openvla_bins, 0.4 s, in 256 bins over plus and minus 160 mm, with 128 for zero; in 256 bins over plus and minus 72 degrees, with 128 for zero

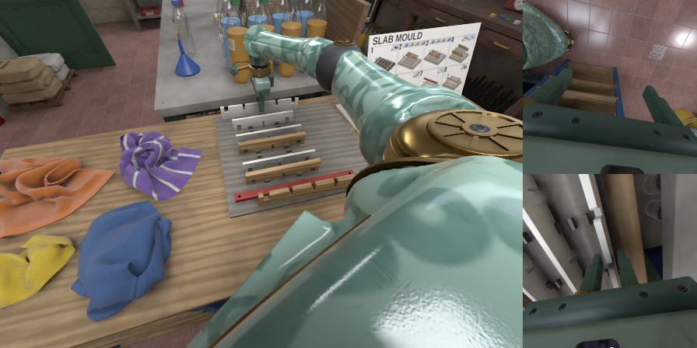R -3 -260 738, 2 59 81, -21 -79 58, 24. L -474 518 -8, -1 58 81, -98 18 -13, 110. Base. Head -48 54. Camera 1310, 0 -59 -81

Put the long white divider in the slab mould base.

128 128 129 128 127 128 0 128 128 128 128 128 128 255 128 128 128 128 128
